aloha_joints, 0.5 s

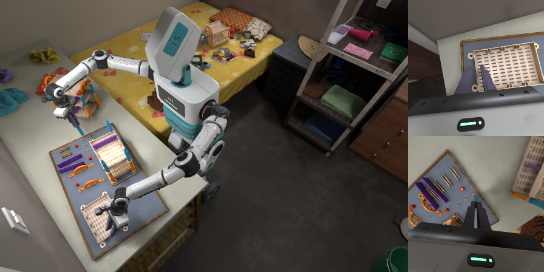R joints 104 55 -105 73 -82 89 71, 534 -414 153, 0 0 -100, -81 -59 0, 8. L joints 97 21 -124 57 -81 43 32, 720 205 66, 47 -5 -88, -10 -99 0, 27. Torso joints 348. Base. Camera 650 701 1218, -44 -41 -80, -70 71 3
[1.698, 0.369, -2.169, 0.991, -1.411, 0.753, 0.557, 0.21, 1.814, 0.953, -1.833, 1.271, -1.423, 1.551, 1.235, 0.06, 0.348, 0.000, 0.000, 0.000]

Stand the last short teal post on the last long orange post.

[1.697, 0.368, -2.169, 0.991, -1.410, 0.754, 0.557, 0.21, 1.938, 0.865, -1.756, 1.299, -1.369, 1.727, 1.255, 0.00, 0.348, 0.000, 0.000, 0.000]
